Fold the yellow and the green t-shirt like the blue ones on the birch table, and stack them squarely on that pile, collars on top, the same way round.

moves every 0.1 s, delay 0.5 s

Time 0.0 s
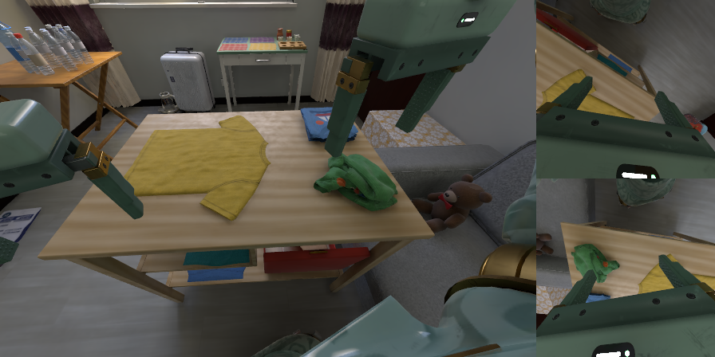C548 R534534297501600500409501459110e597510312 L448547271500600499409500458110e389496229 E475548

hold
B501503498
B503511492
B507523483
R498499499 L498500499 B511535475
B514545468
B517552462
B520558458
B521563455
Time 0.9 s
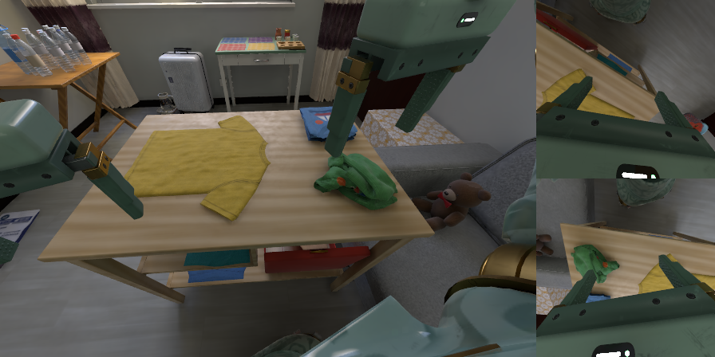C548 R534534297500600500409500459110e597510313 L448547271500600499409500458110e390496229 E475548

B522565453
B522565453
B521562455
B518557459
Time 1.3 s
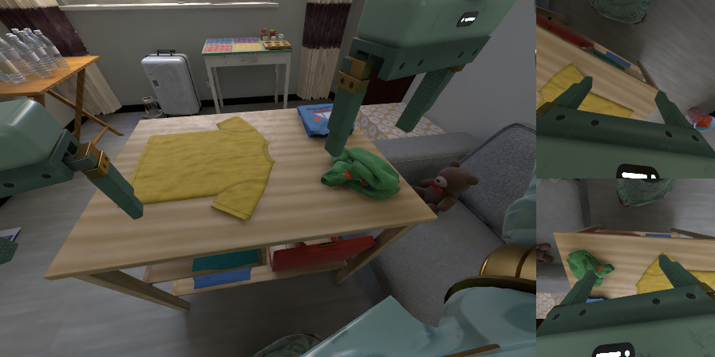C548 R534534297500600500409500459110e597510312 L448547271500600499409500458110e389496229 E475548

B516550464
B513541470
B510531477
B506520485
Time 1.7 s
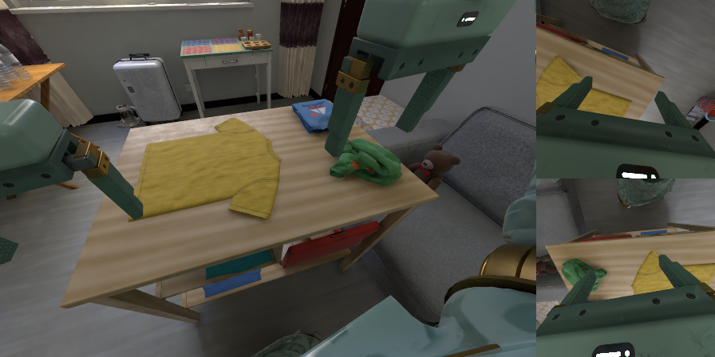C548 R534534297501600500409501459110e598510314 L448547271500600499409500458110e392496228 E475548

B503509494
hold
hold
hold
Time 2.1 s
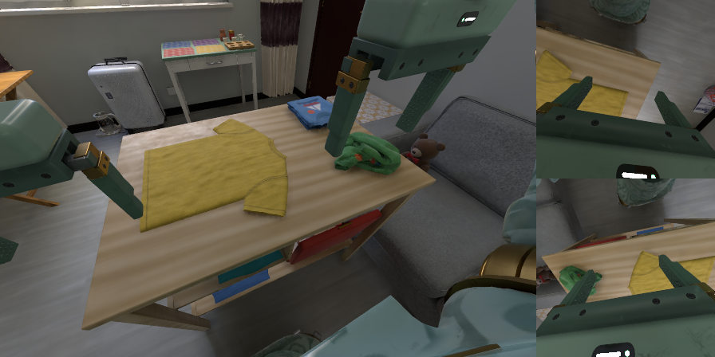C548 R534534297501600500409501459110e597510312 L448547271501600499409500458110e390496229 E475548

hold
E502500
E518501
E544501
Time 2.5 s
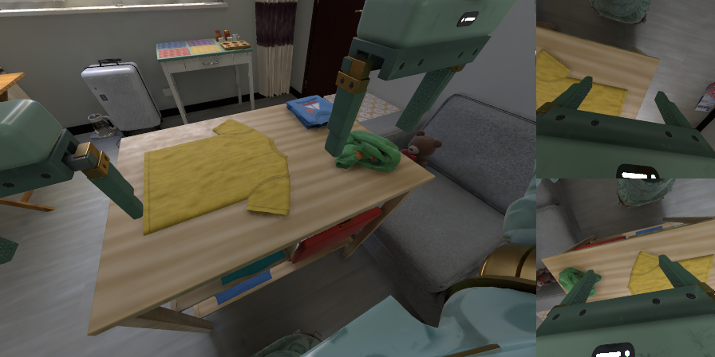C548 R534534297501600500409501459110e597510312 L448547271500600499409500458110e389496229 E475548

E567502
E573502
E556502
hold
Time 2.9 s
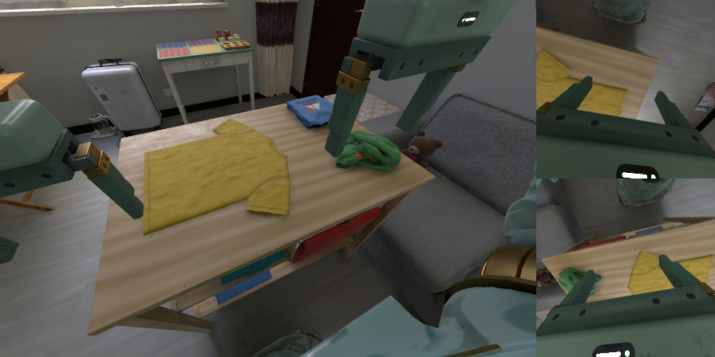C548 R535534297501600500409501459110e597510312 L448547271500600499409500459110e389496230 E476548

hold
hold
hold
hold
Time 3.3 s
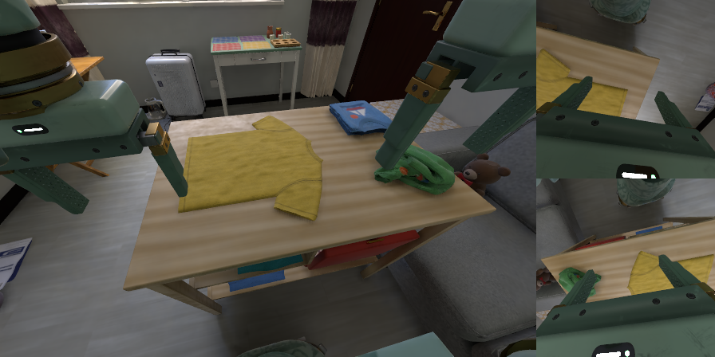C548 R550534287501600500401501483110e615510286 L460547283500600499402500483110e393496258 E490549

hold
hold
hold
R499500499500500501500
R497502499499499502500
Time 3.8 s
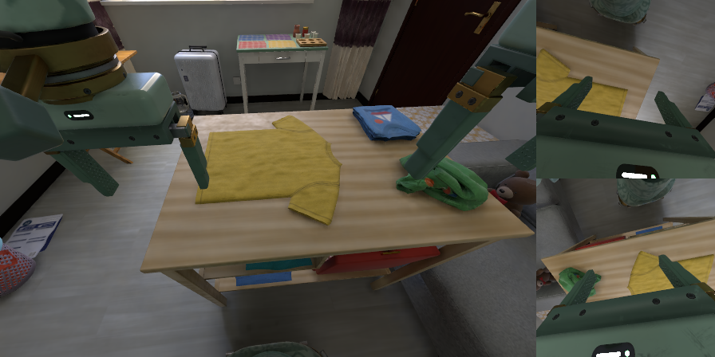C548 R555534283501600500400501491110e619510277 L464547286500600499400500490110e395496266 E494549

R495503499498499503500e499502501
R493504498496499503500e499502502
R490505497495499505500e499503502
R487507496495499507500e501506502
R485507494494500508500e500507503
R483506493492500509500e501509504
R479506491490501511500e501510504
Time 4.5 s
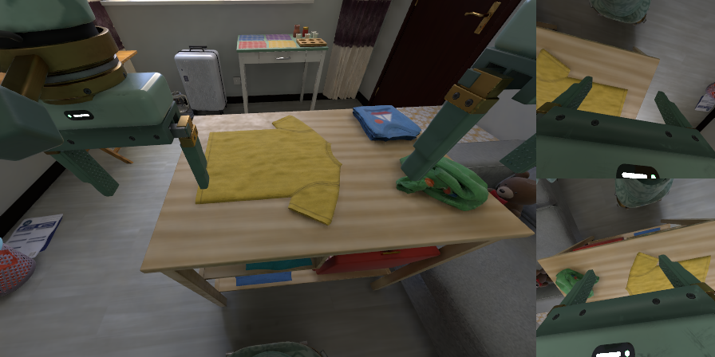C548 R553535283498600498401497490110e619511277 L464547286500600499400500490110e395496266 E494549

R476505488488502513500e502510502
R473502486485504515500e502511502
R470498485483506516500e503511502
R468494483480508517500e502512502
